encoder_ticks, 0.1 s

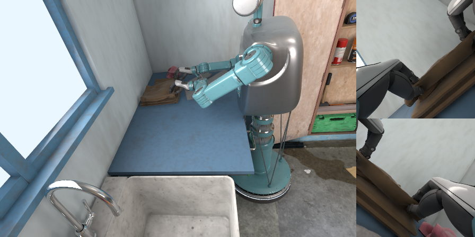R joints 17 28 -22 96 -17 -15 47, 607 -221 914, 73 15 -67, 65 13 75, 2, tips 17 33 125, 22 51 126, 4 49 126. L joints 61 1 -96 76 -30 -86 103, 580 -42 913, 74 6 -67, -67 -6 -74, 3, tips 15 -33 124, 21 -50 126, 4 -50 126. Torso joints 327. Base. Camera 89 1102 1634, 31 -73 -61, -95 -27 -17
2239,2363,1800,3145,1850,1877,2584,2,17,33,125,22,51,126,4,49,126,2738,2054,952,2913,1710,1075,3223,3,15,-33,124,21,-50,126,4,-50,126,327,0,0,2048

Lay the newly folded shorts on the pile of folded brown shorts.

2235,2379,1797,3169,1860,1858,2584,0,20,74,104,18,22,110,5,34,117,2740,2058,956,2938,1711,1058,3210,0,20,-74,104,18,-22,110,5,-36,117,327,0,0,2048
